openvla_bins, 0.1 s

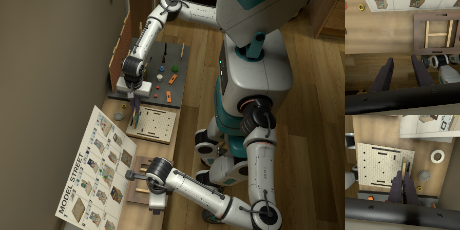R -156 -24 1331, -6 58 82, -98 -20 7, 5. L -53 302 1068, -6 57 82, 3 -82 58, 45. Base. Camera 1207, 6 -57 -82

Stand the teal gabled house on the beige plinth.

128 129 129 128 128 128 1 128 128 128 128 128 128 90 128 128 128
